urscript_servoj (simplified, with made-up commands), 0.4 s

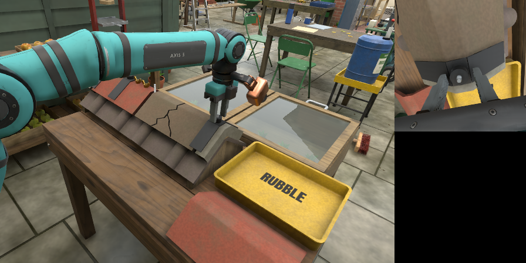R joints 12 20 73 0 86 81, 845 -166 207, 0 0 -100, 100 -5 0, 44. Base. Camera 216 -545 618, 68 49 -55, 62 -78 6
servoj([0.2087, 0.3515, 1.2785, 0.0033, 1.5058, 1.4161])
rq_move(153)
set_base([0.000, 0.000, 0.0000])

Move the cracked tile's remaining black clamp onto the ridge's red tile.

servoj([0.2095, 0.3497, 1.2941, -0.0013, 1.4901, 1.4157])
set_base([0.000, 0.000, -0.0007])
